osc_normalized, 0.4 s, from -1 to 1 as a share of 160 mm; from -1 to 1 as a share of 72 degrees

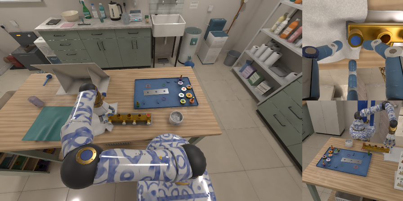R 358 407 962, 0 0 -100, -55 -83 0, 45, tips 0 -30 147, 27 15 147, -26 15 147. Base. Head -4 54. Camera 13 146 1587, 59 -4 -81, -7 -100 0

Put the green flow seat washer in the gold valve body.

[0.034, -0.056, 0.060, 0.001, -0.001, 0.226, 0.37, 0.000, 0.000, 0.000, 0.000, 0.000, 0.000, 0.000, 0.000, 0.000, 0.000, 0.000, 0.000, 0.000, 0.000]
